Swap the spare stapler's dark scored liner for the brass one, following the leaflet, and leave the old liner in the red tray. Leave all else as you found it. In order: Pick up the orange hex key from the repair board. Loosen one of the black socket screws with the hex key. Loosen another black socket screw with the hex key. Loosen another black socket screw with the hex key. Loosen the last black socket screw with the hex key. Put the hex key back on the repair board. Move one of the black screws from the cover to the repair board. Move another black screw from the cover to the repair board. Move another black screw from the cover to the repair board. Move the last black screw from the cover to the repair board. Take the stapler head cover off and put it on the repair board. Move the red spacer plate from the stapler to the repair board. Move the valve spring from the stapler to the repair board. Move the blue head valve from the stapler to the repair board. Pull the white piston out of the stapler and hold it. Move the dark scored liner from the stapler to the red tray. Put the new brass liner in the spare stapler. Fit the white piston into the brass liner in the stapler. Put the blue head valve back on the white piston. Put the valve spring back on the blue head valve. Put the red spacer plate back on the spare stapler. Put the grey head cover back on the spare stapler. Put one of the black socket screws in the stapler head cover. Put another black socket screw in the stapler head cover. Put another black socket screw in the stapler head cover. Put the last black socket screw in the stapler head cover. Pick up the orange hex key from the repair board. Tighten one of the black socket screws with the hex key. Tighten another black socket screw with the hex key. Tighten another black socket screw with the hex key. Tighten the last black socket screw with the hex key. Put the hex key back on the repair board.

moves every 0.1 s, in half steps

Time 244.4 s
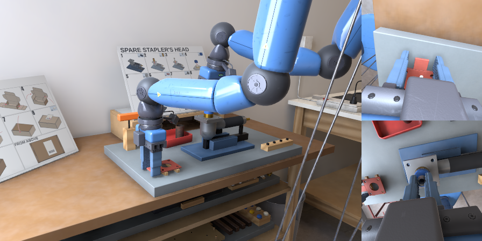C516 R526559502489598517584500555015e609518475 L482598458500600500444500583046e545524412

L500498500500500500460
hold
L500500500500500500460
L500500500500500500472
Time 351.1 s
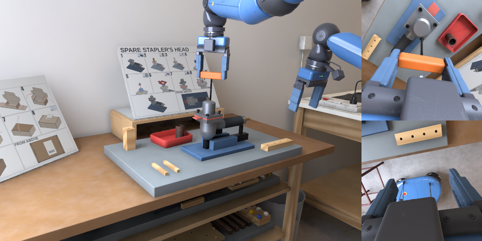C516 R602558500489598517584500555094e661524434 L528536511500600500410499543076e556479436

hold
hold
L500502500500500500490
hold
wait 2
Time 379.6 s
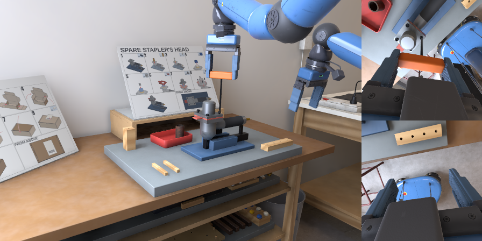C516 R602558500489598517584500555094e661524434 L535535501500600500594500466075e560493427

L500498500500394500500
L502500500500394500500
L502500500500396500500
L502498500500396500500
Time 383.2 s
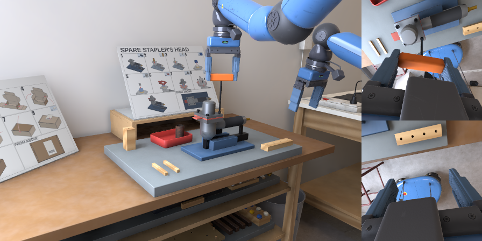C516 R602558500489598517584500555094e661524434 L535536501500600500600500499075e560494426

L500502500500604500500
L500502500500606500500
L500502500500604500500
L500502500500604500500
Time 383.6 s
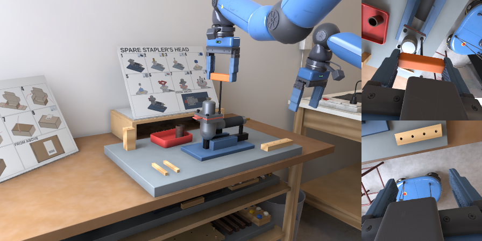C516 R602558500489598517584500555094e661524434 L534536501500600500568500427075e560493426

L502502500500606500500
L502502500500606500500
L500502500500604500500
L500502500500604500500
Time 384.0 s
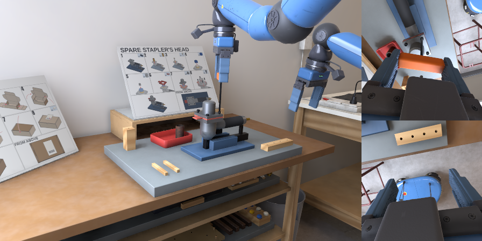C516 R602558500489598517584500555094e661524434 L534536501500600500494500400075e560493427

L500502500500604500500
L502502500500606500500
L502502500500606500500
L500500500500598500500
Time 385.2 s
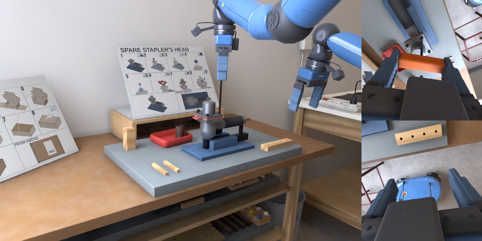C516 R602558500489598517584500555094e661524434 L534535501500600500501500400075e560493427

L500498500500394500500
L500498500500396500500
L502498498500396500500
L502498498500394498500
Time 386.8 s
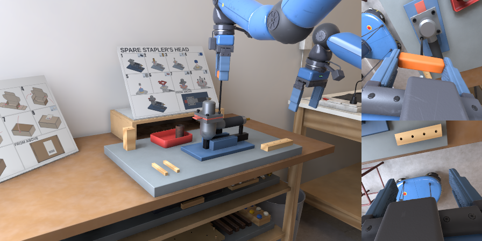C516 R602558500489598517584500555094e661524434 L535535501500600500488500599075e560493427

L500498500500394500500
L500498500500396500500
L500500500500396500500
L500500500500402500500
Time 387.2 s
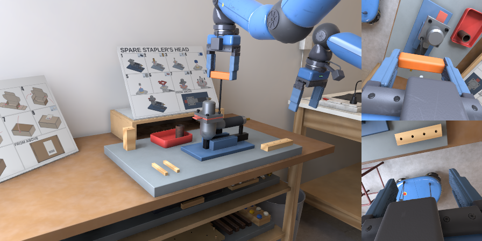C516 R602558500489598517584500555094e661524434 L535535501500600500420500560075e560493427

L500502500500440500500
L500506500
L502508500
L502506498502500500500
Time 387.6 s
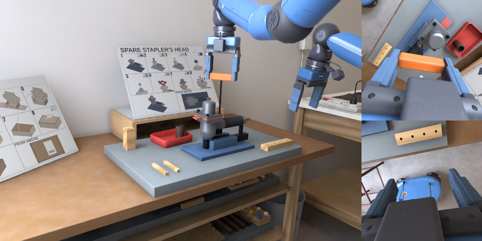C516 R602558500489598517584500555094e661524434 L535536501500600500411500545075e560493427

L500504498
L500502500
hold
hold
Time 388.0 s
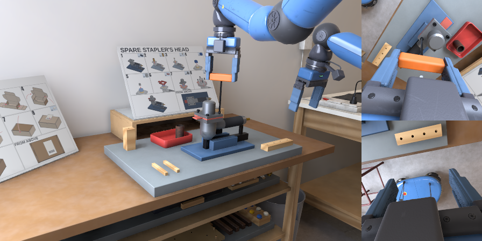C516 R602558500489598517584500555094e661524434 L535537501500600501411500545075e560494426

L500502500498544500500
L500502500500590500500
L500502498500604500500
L500502498500604500500
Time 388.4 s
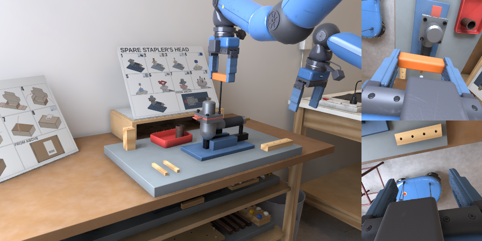C516 R602558500489598517584500555094e661524434 L535537501500600500456500590075e560494426

L500502500500604500500
L500502500500606500500
L500502500500606500500
L500502500500604500500
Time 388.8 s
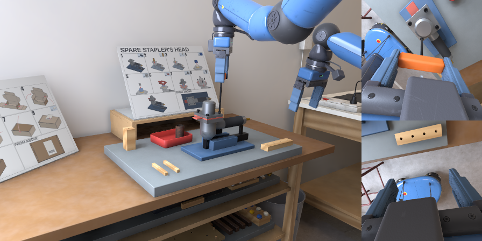C516 R602558500489598517584500555094e661524434 L535537501500600500535500594075e560494426

L500502498500604500500
L500502498500604500500
L500502500500604500500
L500502500500606500500
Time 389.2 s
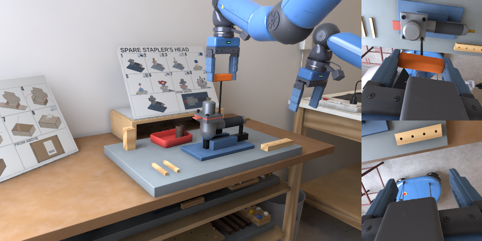C516 R602558500489598517584500555094e661524434 L535537501500600500592500539075e560494426

L500502500500606500500
L500502500500606500500
L500502500500604500500
L500502500500604500500
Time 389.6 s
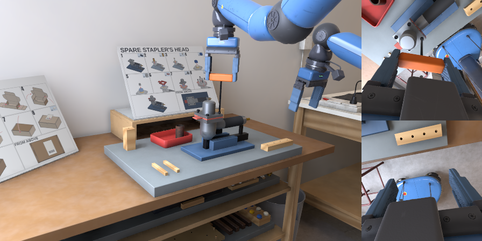C516 R602558500489598517584500555094e661524434 L534537501500600500592500460075e560493426

L500502500500604500500
L500502500500606500500
L502502500500606500500
L502502500500604500500
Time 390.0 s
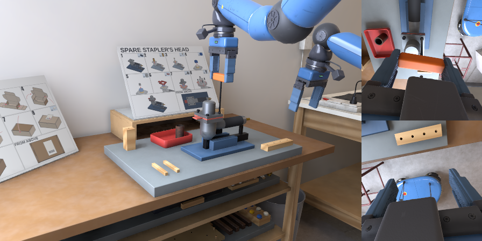C516 R602558500489598517584500555094e661524434 L534537501500600500533500406075e560493427

L500502500500604500500
L500502500500606500500
L500502500500606500500
L500502500500604500500
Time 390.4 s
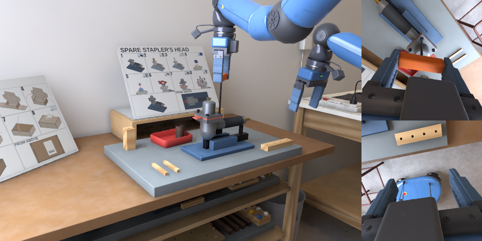C516 R602558500489598517584500555094e661524434 L534537501500600500454500411075e560493427

L500502500500604500500
L500500500500598500500
L500494500500560500500
L500488498500512500500
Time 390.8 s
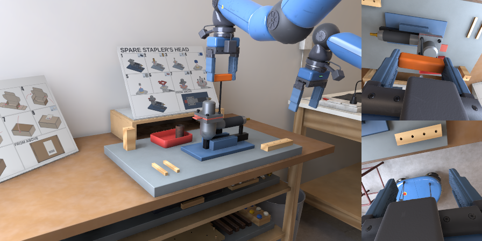C516 R602558500489598517584500555094e661524434 L534537501500600500414500449075e560493427

L500486498500458500500
L502492498500414500500
L502498498500398500500
L500498500500396500500
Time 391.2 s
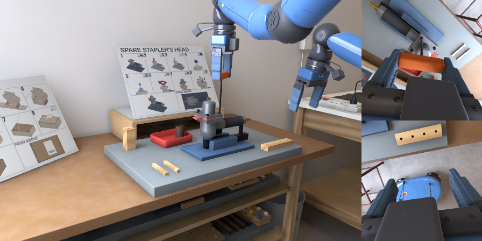C516 R602558500489598517584500555094e661524434 L535535501500600500461500408075e560493427

L500500500500396500500
L500500500500396500500
L500500500500396500500
L500498500500396500500
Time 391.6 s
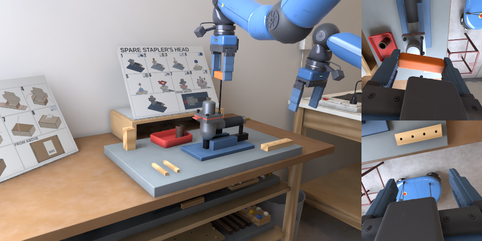C516 R602558500489598517584500555094e661524434 L534535501500600500540500408075e560493427

L502498498500396500500
L502498498500394500500
L502500498500394498500
L500500500500396498500
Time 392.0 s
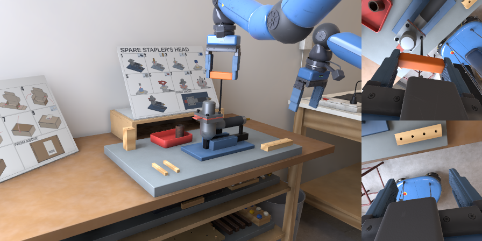C516 R602558500489598517584500555094e661524434 L535535500500600500594500466075e560493427

L500500500500396500500
L500498500500394500500
L502498500500394500500
L502498500500396500500
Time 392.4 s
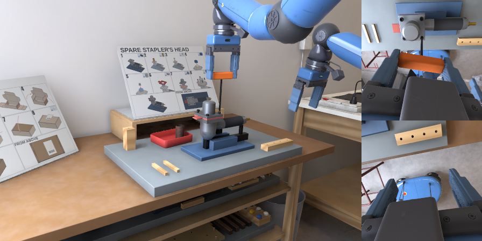C516 R602558500489598517584500555094e661524434 L535535501500600500589500546075e560493427

L502498500500396500500
L500500500500396500500
L500500500500396500500
L500498500502394500500
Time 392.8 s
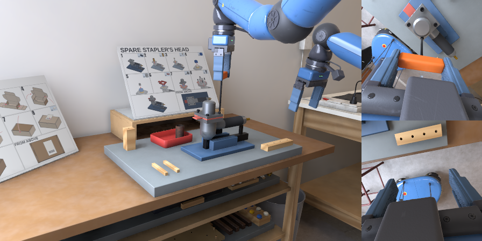C516 R602558500489598517584500555094e661524434 L535535501500600500528500596075e560493427

L500498500502394500500
L500500500500396500500
L500500500500396500500
L500498500500394500500
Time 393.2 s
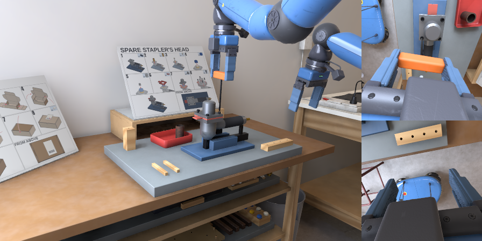C516 R602558500489598517584500555094e661524434 L535535501500600500449500586075e560493427

L500498500500396500500
L500500500500402500500
L500504500500440500500
L500506498
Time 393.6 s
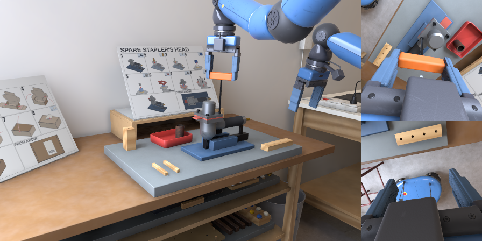C516 R602558500489598517584500555094e661524434 L535536501500600500411500545075e560493427

L500508498500498500500
L500506500
L500506500500500500500
hold
hold
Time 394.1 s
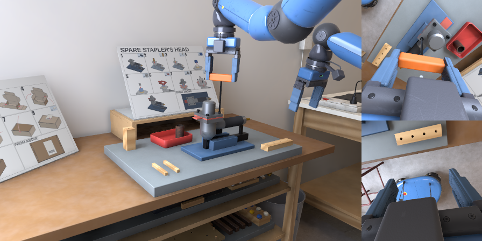C516 R602558500489598517584500555094e661524434 L535537501500600500411500545075e560493427

L500502498500544500500
L500502498500590500500
L500502500500604500500
L502502500500606500500
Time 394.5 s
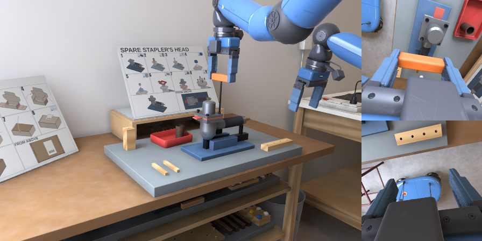C516 R602558500489598517584500555094e661524434 L535537501500600500447500585075e560494426

L502502498500606500500
L500502498500604500500
L500502500500604500500
L500502500498606500500
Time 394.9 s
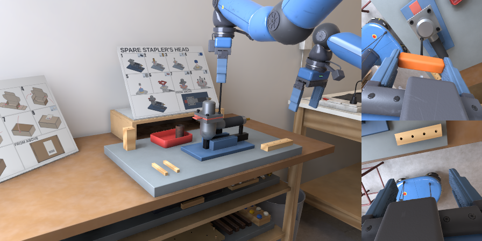C516 R602558500489598517584500555094e661524434 L535537501500600501525499597075e560494426

L500502500500606500500
L500502498500604500500
L500502498500604500500
L500502500500606500500
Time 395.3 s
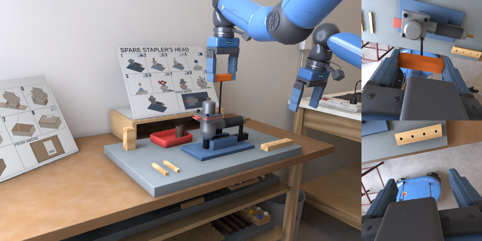C516 R602558500489598517584500555094e661524434 L535537501500600500588500548075e560494426

L500502500500606500500
L500502500500604500500
L500502500500604500500
L500502500500606500500
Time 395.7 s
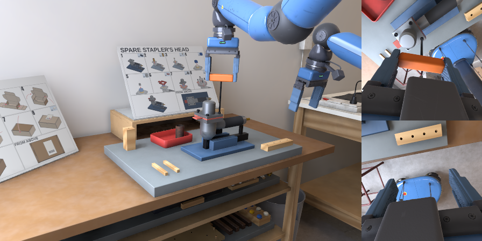C516 R602558500489598517584500555094e661524434 L534537501500600500595500469075e560494426

L500502500500604500500
L500502500500604500500
L500502500500604500500
L500502500500606500500
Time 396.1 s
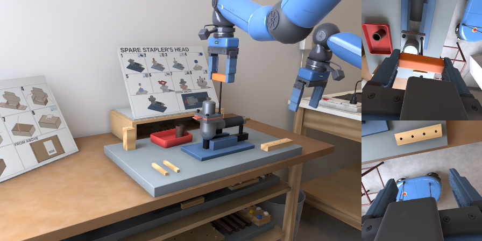C516 R602558500489598517584500555094e661524434 L534537501500600500543500410075e560493427

L502502500500606500500
L502502500500604500500
L500502500500604500500
L500502500500606500500
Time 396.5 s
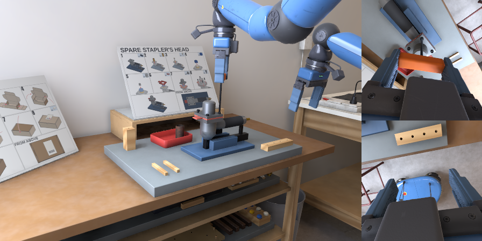C516 R602558500489598517584500555094e661524434 L534537501500600500464500407075e560493427

L500502500500606500500
L500500500500598500500
L500494500500558500500
L500488498500512500500
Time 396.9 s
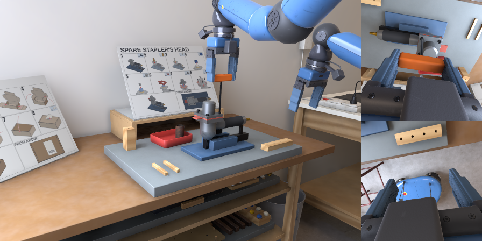C516 R602558500489598517584500555094e661524434 L534537501500600500414500449075e560493426

L500486498500458500500
L500490498500414500500
L502498498500398500500
L502498500500396500500
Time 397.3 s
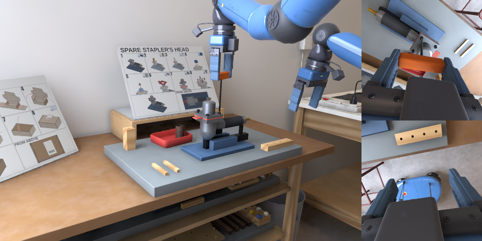C516 R602558500489598517584500555094e661524434 L534535501500600500452500412075e560493427

L500500500500396500500
L500500500500396500500
L500500500500394500500
L500498500500396500500
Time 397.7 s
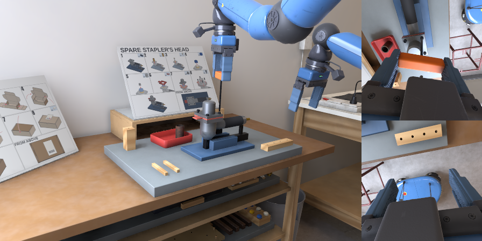C516 R602558500489598517584500555094e661524434 L534535501500600500531500405075e560493427

L502498498500396500500
L502498498500394498500
L502500498500396498500
L500500500500396500500
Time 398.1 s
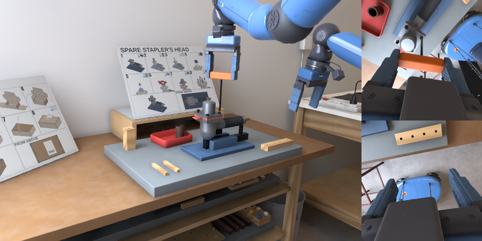C516 R602558500489598517584500555094e661524434 L535535501501600500590499457075e560493427

L500500500500394500500
L500498500500396500500
L502498500500396500500
L502498500500394500500
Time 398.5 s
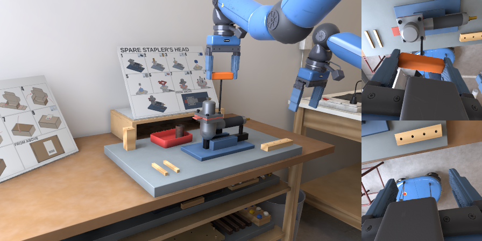C516 R602558500489598517584500555094e661524434 L535535501500600500593500536075e560493427

L500500500500394500500
L500500500500396500500
L500498500500396500500
L500498500502396500500
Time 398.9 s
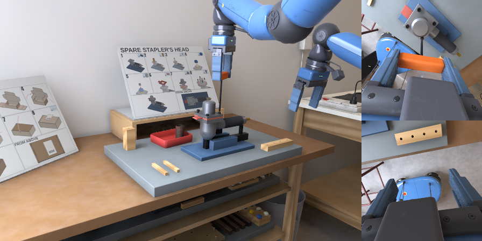C516 R602558500489598517584500555094e661524434 L535535501500600500538500593075e560493427

L500500500502396500500
L500500500500394500500
L500498500500394500500
L502498500500396500500
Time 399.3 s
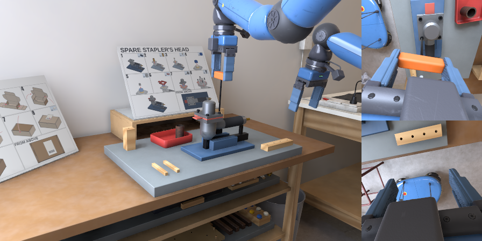C516 R602558500489598517584500555094e661524434 L535535501500600500458500591075e560493427

L500500500500396500500
L500500500500402500500
L500502498502440500500
L500506498
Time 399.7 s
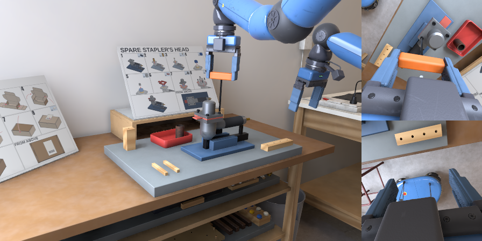C516 R602558500489598517584500555094e661524434 L535536501500600500411500546075e560493426

L500508500500496500500
L500506500
L500504500
hold
hold
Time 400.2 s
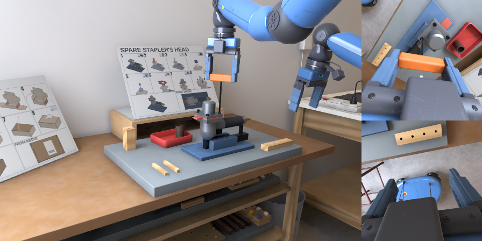C516 R602558500489598517584500555094e661524434 L535537501500600500410500544075e560493426

L500502500500544500500
L500502500500588500500
L500502498500600500500
L502502498500600500500
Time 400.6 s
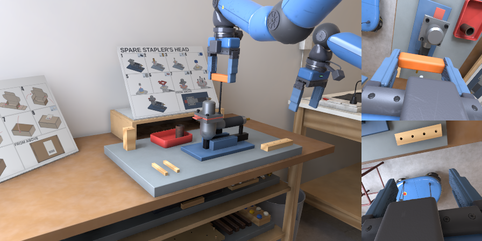C516 R602558500489598517584500555094e661524434 L535537501500600500445500583075e560494426

L500502500500600500500
L500502500500600500500
L500502500500600500500
L500502500500600500500
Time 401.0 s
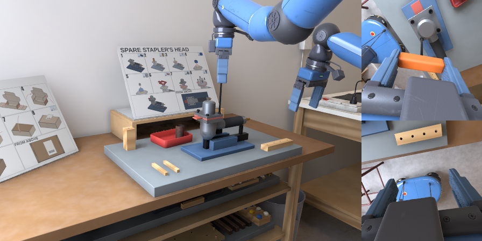C516 R602558500489598517584500555094e661524434 L535537501500600500519500598075e560494426

L500502500500600500500
L500502500500600500500
L500502498500600500500
L500502498500600500500
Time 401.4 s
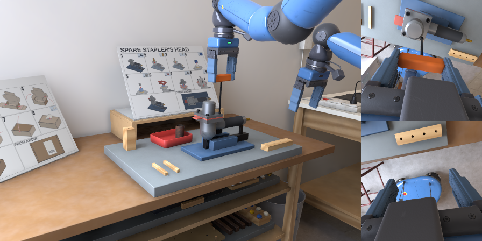C516 R602558500489598517584500555094e661524434 L535537501500600500582500557075e560494426

L500502500500600500500
L500502500500600500500
L500502500500602500500
L500502500500600500500
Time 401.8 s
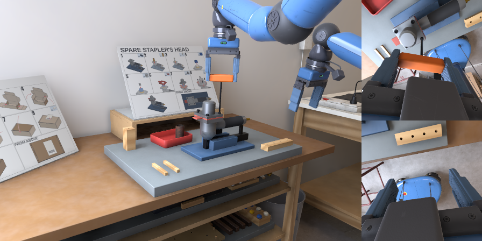C516 R602558500489598517584500555094e661524434 L534537501500600500598500482075e560494426

L500502500500600500500
L500502500500600500500
L500502500500600500500
L502502500500600502500
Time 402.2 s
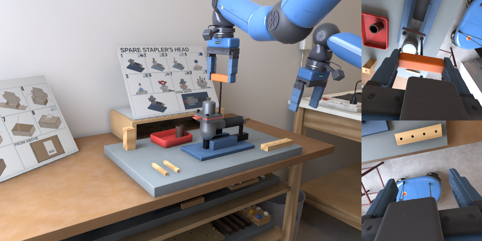C516 R602558500489598517584500555094e661524434 L534537501500600500558500418075e560493426

L502502500500600500500
L500502500500600500500
L500502500500600500500
L500502500500596500500
